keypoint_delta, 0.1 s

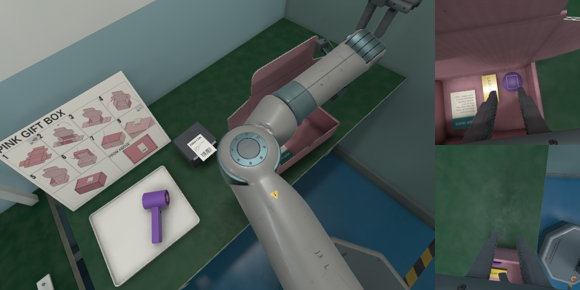R 380 439 556, -1 100 0, 56 0 -83, 35. L 224 571 437, -15 96 22, 83 0 56, 37. Base. Camera 1441, -10 87 48, 99 12 0

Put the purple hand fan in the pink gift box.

R499501500501499500501499500 L447472447502501497501501498 B500500500
